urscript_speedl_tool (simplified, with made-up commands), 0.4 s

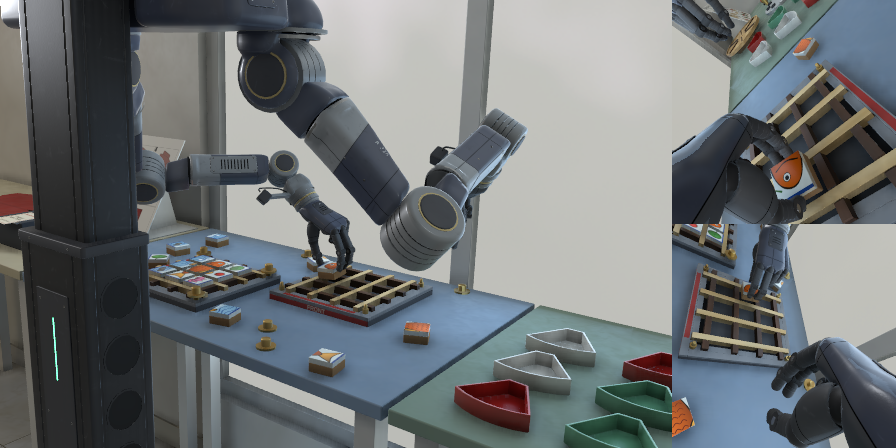R 218 318 1251, 0 100 0, -40 0 92, 18, tips 15 30 124, 24 64 126, 7 64 125, -10 40 66, -22 39 60. L 0 428 1448, 16 99 2, -79 11 61, 41, tips 15 -19 124, 23 -74 125, 7 -74 125, -10 -43 56, -22 -41 51. Base. Camera 491, 1 23 97, 100 -2 0

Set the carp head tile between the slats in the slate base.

right: speedl(in_tool([0.000, 0.000, 0.000, 0.00, 0.00, 0.00]), a=5)
right: rq_move(206)
right: set_thumb([0.000, 0.000, 0.000])
right: set_index([0.000, 0.000, 0.000])
right: set_middle([0.000, 0.000, 0.000])
right: set_ring([0.000, 0.000, 0.000])
right: set_little([0.000, 0.000, 0.000])
left: speedl(in_tool([0.009, 0.006, 0.017, -0.07, 0.09, 0.02]), a=5)
left: rq_move(186)
left: set_thumb([0.000, 0.000, 0.000])
left: set_index([0.000, 0.000, 0.000])
left: set_middle([0.000, 0.000, 0.000])
left: set_ring([0.000, 0.000, 0.000])
left: set_little([0.000, 0.000, 0.000])
set_base([0.000, 0.000, 0.000])
